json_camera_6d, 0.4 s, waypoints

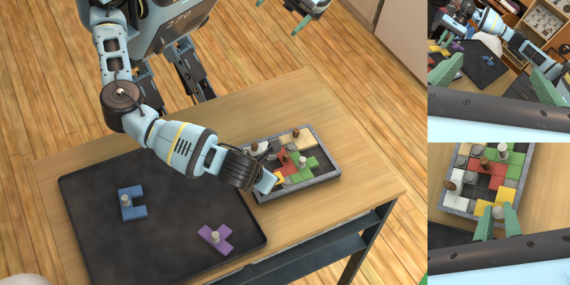R 133 86 1288, 40 13 91, 75 53 -40, 17. L 168 -331 1338, -59 68 -44, -77 -64 4, 110. Base. Camera 1984, 0 -61 -79
{"right": {"position": [0.133, 0.086, 1.288], "rotation": [0.533, -0.839, -0.110, 0.747, 0.528, -0.404], "gripper": 0.017}, "left": {"position": [0.168, -0.331, 1.338], "rotation": [0.255, -0.357, -0.899, -0.767, -0.641, 0.036], "gripper": 0.110}, "base": [0.000, 0.000, 0.000]}

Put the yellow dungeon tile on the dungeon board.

{"right": {"position": [0.132, 0.100, 1.310], "rotation": [0.534, -0.838, -0.110, 0.746, 0.528, -0.405], "gripper": 0.000}, "left": {"position": [0.168, -0.331, 1.338], "rotation": [0.255, -0.357, -0.899, -0.767, -0.641, 0.036], "gripper": 0.110}, "base": [0.000, 0.000, 0.000]}
